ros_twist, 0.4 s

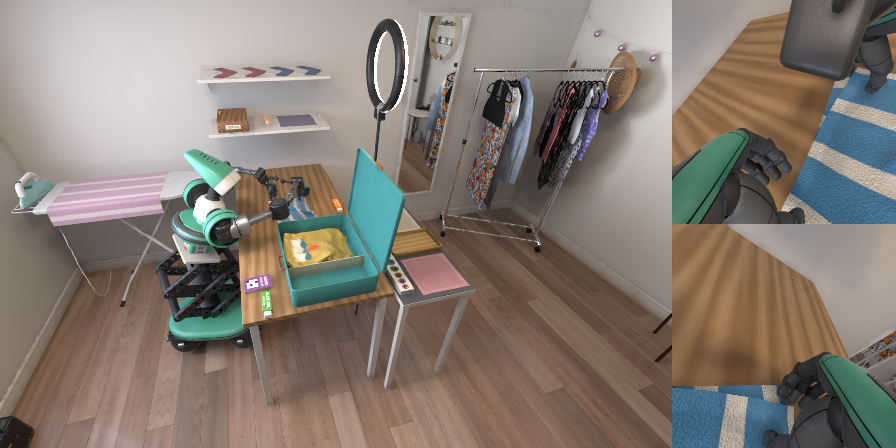R 715 83 807, 4 6 -100, 71 70 7, 38, tips 16 21 124, 21 74 125, 4 74 125, -12 75 121, -28 77 109. L 541 150 830, -5 -13 -99, -77 -63 12, 39, tips 15 -20 124, 21 -74 126, 4 -74 126, -13 -74 121, -28 -76 109. Base. Camera -154 -1556 1895, 47 67 -58, 82 -57 2

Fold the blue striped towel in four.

right_twist: {linear: {x: 0.002, y: 0.012, z: -0.014}, angular: {x: -0.12, y: 0.12, z: 0.00}}
right_gripper: {position: 0.039}
right_thumb: {thumb_x: 0.000, thumb_y: -0.004, thumb_z: 0.000}
right_index: {index_x: 0.000, index_y: 0.000, index_z: 0.000}
right_middle: {middle_x: 0.000, middle_y: 0.000, middle_z: 0.000}
right_ring: {ring_x: 0.000, ring_y: 0.000, ring_z: 0.000}
right_little: {little_x: 0.000, little_y: 0.000, little_z: 0.000}
left_twist: {linear: {x: 0.000, y: 0.000, z: 0.000}, angular: {x: 0.00, y: 0.00, z: 0.00}}
left_gripper: {position: 0.039}
left_thumb: {thumb_x: 0.000, thumb_y: 0.000, thumb_z: 0.000}
left_index: {index_x: 0.000, index_y: 0.000, index_z: 0.000}
left_middle: {middle_x: 0.000, middle_y: 0.000, middle_z: 0.000}
left_ring: {ring_x: 0.000, ring_y: 0.000, ring_z: 0.000}
left_little: {little_x: 0.000, little_y: 0.000, little_z: 0.000}
cmd_vel: {linear: {x: 0.000, y: 0.000}, angular: {z: 0.000}}
